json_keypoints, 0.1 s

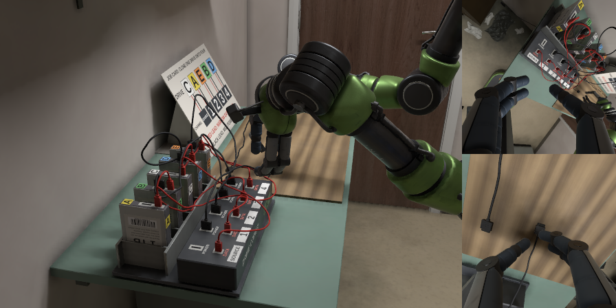R 568 -329 83, -1 -6 -100, -86 -51 4, 20, tips 0 -22 145, 12 8 147, -12 21 146. L 470 222 314, 27 -27 -92, 52 -77 38, 32, tips 0 25 145, 12 -24 146, -12 -24 147. Base. Camera 300 988 690, 25 -87 -43, -96 -27 -2
{"right": {"points": [569.4, -322.0, 203.3, 585.4, -318.7, 82.7, 551.0, -339.3, 84.2], "thumb": [0.0, -22.4, 145.2], "index": [11.5, 8.2, 146.8], "middle": [-11.5, 21.4, 146.4]}, "left": {"points": [437.7, 255.0, 425.3, 483.5, 202.6, 324.2, 456.6, 242.3, 304.7], "thumb": [0.0, 25.1, 145.3], "index": [11.5, -23.7, 146.3], "middle": [-11.5, -23.8, 146.8]}, "base": [0.0, 0.0, 0.000]}

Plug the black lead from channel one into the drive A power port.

{"right": {"points": [569.3, -322.4, 194.5, 585.2, -319.5, 73.9, 550.4, -339.4, 75.5], "thumb": [0.0, -22.5, 145.1], "index": [11.5, 7.9, 146.7], "middle": [-11.5, 21.5, 146.3]}, "left": {"points": [437.7, 255.1, 425.3, 483.5, 202.6, 324.2, 456.6, 242.4, 304.7], "thumb": [0.0, 25.6, 145.9], "index": [11.5, -24.4, 147.1], "middle": [-11.5, -23.7, 147.0]}, "base": [0.0, -0.1, 0.000]}
